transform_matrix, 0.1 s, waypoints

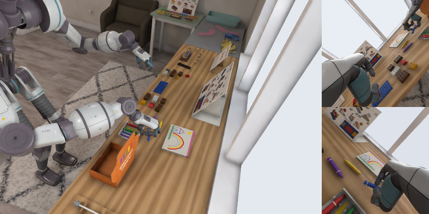R 791 47 46, 6 -1 -100, 95 30 5, 0, tips 24 44 132, 27 72 135, 9 54 84. L 574 489 166, 29 15 -95, -94 23 -25, 13, tips 24 -35 133, 26 -82 135, 9 -55 93. Base. Camera 1025 -661 916, -20 73 -66, 93 36 12
right matrix: -0.297 0.953 0.060 0.791 0.954 0.298 -0.008 0.047 -0.025 0.055 -0.998 0.046; gripper: 0.000; thumb: 0.024 0.044 0.132; index: 0.027 0.072 0.135; middle: 0.009 0.054 0.084
left matrix: -0.178 -0.941 0.288 0.574 -0.961 0.230 0.154 0.489 -0.211 -0.250 -0.945 0.166; gripper: 0.013; thumb: 0.024 -0.035 0.133; index: 0.026 -0.082 0.135; middle: 0.009 -0.055 0.093
base: 0.000 0.000 0.000

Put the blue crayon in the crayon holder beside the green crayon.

right matrix: -0.430 0.895 0.119 0.777 0.901 0.433 -0.001 0.046 -0.052 0.107 -0.993 0.057; thumb: 0.024 0.047 0.131; index: 0.027 0.068 0.134; middle: 0.009 0.055 0.081
left matrix: -0.192 -0.938 0.287 0.574 -0.957 0.244 0.155 0.488 -0.215 -0.245 -0.945 0.165; thumb: 0.024 -0.034 0.133; index: 0.025 -0.082 0.135
base: 0.001 0.000 0.001
